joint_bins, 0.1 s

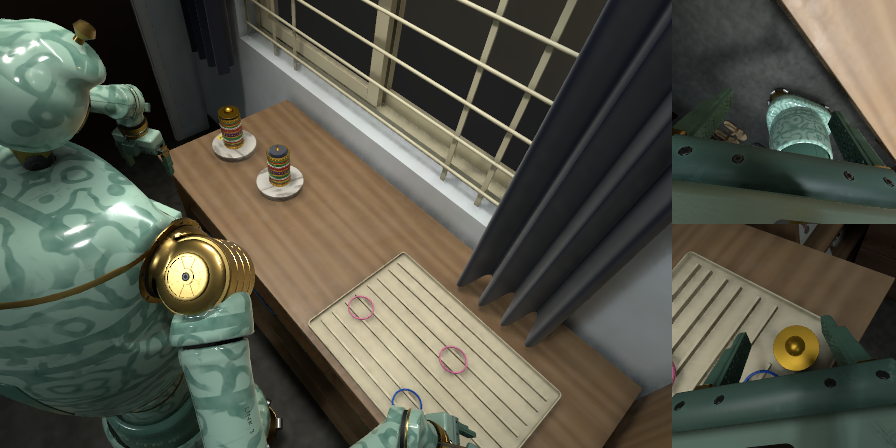R joints -48 31 41 99 19 -47 -96, 131 -717 69, 23 -70 -68, -95 -31 -1, 81. L joints 80 60 -91 115 103 -94 95, 423 279 166, 1 0 -100, 17 -98 0, 110. Torso joints 318. Base. Camera -132 -501 980, 58 23 -78, 42 -90 5

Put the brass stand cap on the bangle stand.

128 128 128 128 128 128 128 188 128 128 128 128 128 128 128 255 128 128 128 128
